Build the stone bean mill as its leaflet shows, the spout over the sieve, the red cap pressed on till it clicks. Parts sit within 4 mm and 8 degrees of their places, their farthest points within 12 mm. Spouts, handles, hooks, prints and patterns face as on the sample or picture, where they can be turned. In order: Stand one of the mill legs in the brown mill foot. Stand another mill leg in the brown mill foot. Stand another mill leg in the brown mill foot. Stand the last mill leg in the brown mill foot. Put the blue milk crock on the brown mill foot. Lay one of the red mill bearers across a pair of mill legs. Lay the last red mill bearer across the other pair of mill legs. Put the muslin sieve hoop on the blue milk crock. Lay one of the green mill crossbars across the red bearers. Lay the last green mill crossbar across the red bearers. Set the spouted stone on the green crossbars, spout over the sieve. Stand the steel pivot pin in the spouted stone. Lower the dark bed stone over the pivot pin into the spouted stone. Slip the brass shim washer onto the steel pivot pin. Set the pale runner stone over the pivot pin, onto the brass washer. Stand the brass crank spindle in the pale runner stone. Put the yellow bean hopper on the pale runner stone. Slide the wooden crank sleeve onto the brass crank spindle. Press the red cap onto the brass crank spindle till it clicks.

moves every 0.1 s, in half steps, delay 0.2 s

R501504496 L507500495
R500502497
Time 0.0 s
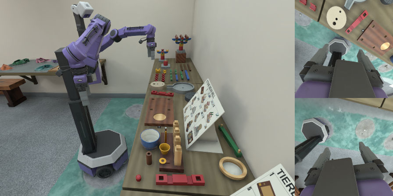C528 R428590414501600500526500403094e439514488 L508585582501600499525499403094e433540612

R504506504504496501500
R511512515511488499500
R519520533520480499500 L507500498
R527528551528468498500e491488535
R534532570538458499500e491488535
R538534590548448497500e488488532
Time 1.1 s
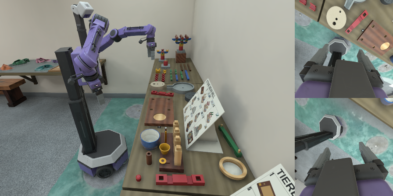C528 R435597433496594533560529426094e437514486 L508585582501600499525499403094e433540612

R495466640594384482500e464478522
R480448627601376480500e460476521
R468436608605366479500e456476519
R462432584609364480500
R480450576596382489500e457482497
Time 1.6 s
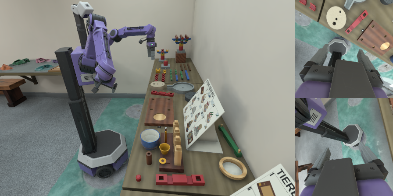C528 R437594461467566567590543503094e434512484 L508585582501600499525499403094e433540612

R516490593563432508500e470494473
R555526616521492530500e485508454
R580548636484538550500e495520442
R590548639463560566500e499528438
R589542631450558576500e501534436
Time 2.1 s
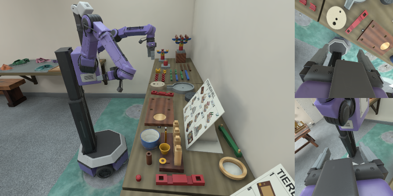C528 R436587479426532559566517573094e430513478 L508585582501600499525499403094e433540612

R579534613441544578500e505538437
R564530590433524572500e505542440
R556530569425508559500e507546442
R553530555422500545500e507550444
R558526546418502531500e505554446
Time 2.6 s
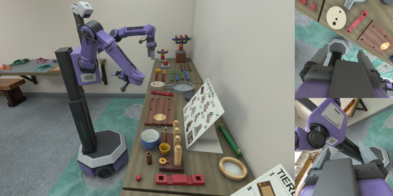C528 R451594503434521572564566539094e433522463 L508585582501600499525499403094e433540612

R566518540420512520500e504556447
R579508538423524511500e500558449
R587498535428536503500e499558453
R593490525432544498500e499556459
R595490507433550491500e500548467
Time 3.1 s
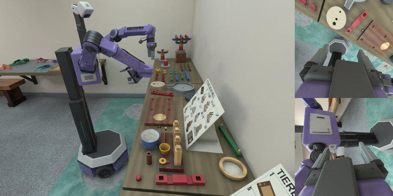C528 R461599513429539559546589496094e435534451 L508585582501600499525499403094e433540612

R597494485431552487500e500536479
R596502462427552483500e504522490
R596506441424552477500e506508500
R595506427422550473500e507496507
R594502415425550470500e509488511
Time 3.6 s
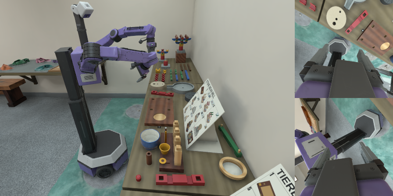C528 R479597514448568552541573445094e435545443 L508585582501600499525499403094e433540612

R592494416430550470500e511484515
R587486417437550468500e511482515
R579480423446546470500e509480516
R571476432454542470500e509480516
R560476441463538472500e508480515
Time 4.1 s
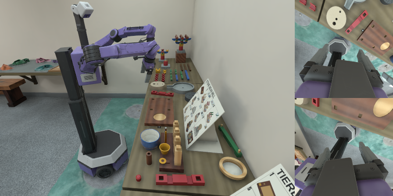C528 R496597500476594525525530408094e436547443 L508585582501600499525499403094e433540612

R551476452470532476500e508480515
R537480461479526481500e506480514
R528486472485518487500e506480514
hold
R509498490
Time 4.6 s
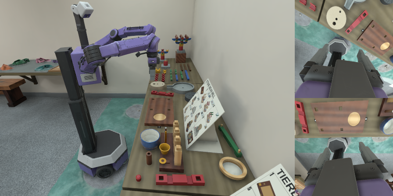C528 R507592489496600504503504400094e436547443 L508585582501600499525499403094e433540612

R504500496499502499500
hold
hold
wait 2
R501504496
hold
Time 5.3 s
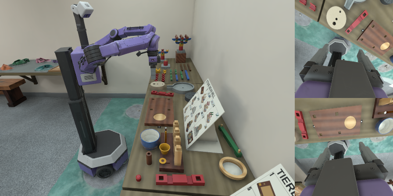C528 R509591487500600500498500400094e437547444 L508585582501600499525499403094e433540612

R503506494
hold
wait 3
L504492501
L503484508
L497470527
